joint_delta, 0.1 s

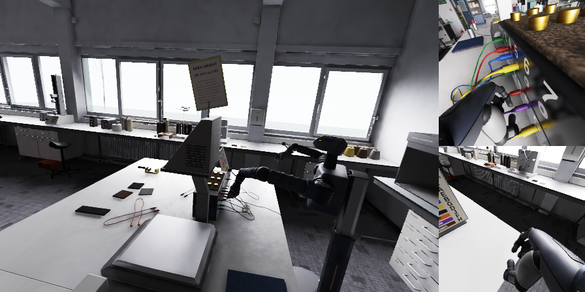R joints 144 88 -122 130 -108 83 -78, 460 -361 223, 30 37 -88, 64 -76 -10, 7, tips 18 31 106, 18 63 108, 7 43 74, -10 40 66, -21 38 59. L joints 98 12 -122 64 -100 93 -6, 665 205 38, 43 11 -90, 39 -92 7, 7, tips 15 -31 106, 19 -62 108, 6 -45 62, -10 -43 56, -22 -42 51. Torso joints 721. Base. Camera 111 1340 761, 48 -84 -25, -85 -51 7

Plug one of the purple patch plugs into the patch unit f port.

R500501500501500501500499t500500500i500500500m500500500r500500500l500500500 L536529511631514536581501t501500500i499498500m500501505r500502503l500501503 B500500500
